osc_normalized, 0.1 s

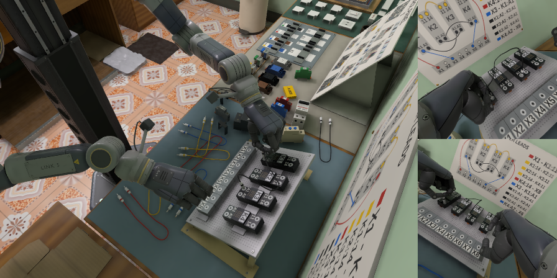R 539 -102 116, 44 26 -86, 87 12 48, 10, tips 17 29 107, 18 65 108, 6 43 74, -10 40 66, -22 39 59. L 606 90 105, 30 -27 -91, -90 22 -36, 0, tips 19 -39 101, 20 -50 102, 6 -45 63, -10 -43 56, -22 -42 51. Base. Camera 746 -315 734, -37 46 -80, 82 58 -5

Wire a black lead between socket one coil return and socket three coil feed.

[0.002, 0.002, -0.001, 0.000, 0.000, 0.000, 0.80, 0.000, 0.000, 0.000, 0.000, 0.000, 0.000, 0.000, 0.000, 0.000, 0.000, 0.000, 0.000, 0.000, 0.000, 0.000, -0.003, -0.001, 0.025, 0.000, 0.000, 0.000, 1.00, 0.000, 0.000, 0.000, 0.000, 0.000, 0.000, 0.000, 0.000, 0.000, 0.000, 0.000, 0.000, 0.000, 0.000, 0.000, 0.000, 0.000, 0.000]
